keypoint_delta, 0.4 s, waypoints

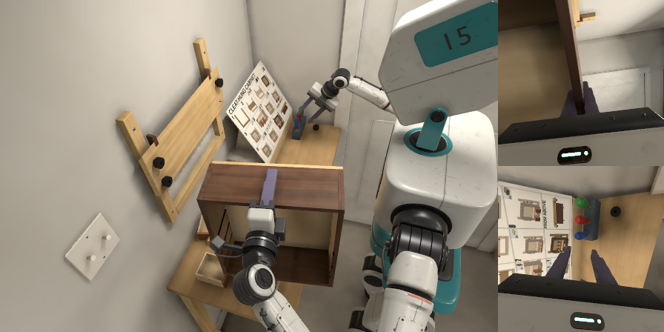R 156 884 1175, -50 83 25, 74 56 -38, 50. L -7 546 503, 18 0 98, 0 -100 0, 12. Base. Camera 1040, -8 70 71, 99 11 0

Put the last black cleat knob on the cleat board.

R513548555554555466584511493 L501498500500509500500485500 B500500500
